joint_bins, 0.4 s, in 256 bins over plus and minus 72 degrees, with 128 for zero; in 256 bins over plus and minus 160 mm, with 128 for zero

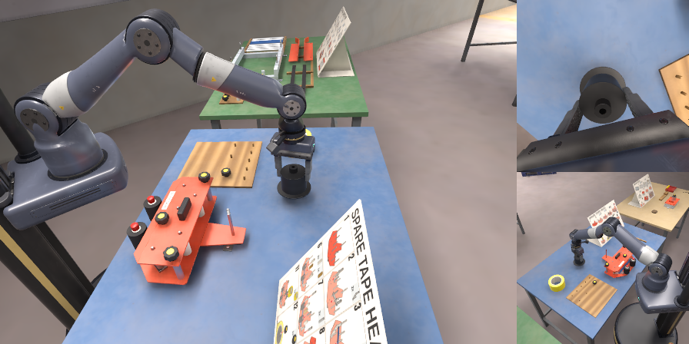R joints 35 70 45 0 64 108, 569 -361 81, 0 0 -100, -59 81 0, 72. Torso joints 576. Base. Camera 159 -918 625, 38 70 -61, 84 -53 -9

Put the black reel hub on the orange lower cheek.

138 106 156 128 122 101 145 128 128 128 128
